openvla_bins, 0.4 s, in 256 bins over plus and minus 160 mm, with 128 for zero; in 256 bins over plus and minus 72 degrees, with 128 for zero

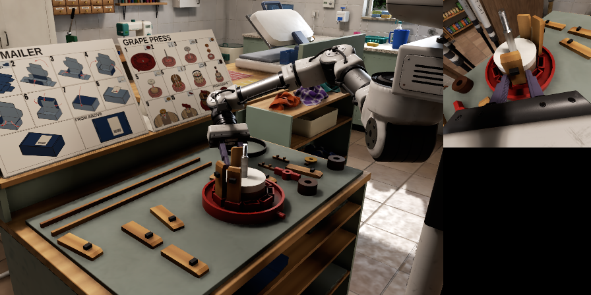R 37 42 1077, 19 78 -59, -97 7 -22, 36. Base. Camera 1412, 2 -93 -37

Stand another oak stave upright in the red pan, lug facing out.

125 110 129 129 127 128 83 128 128 128
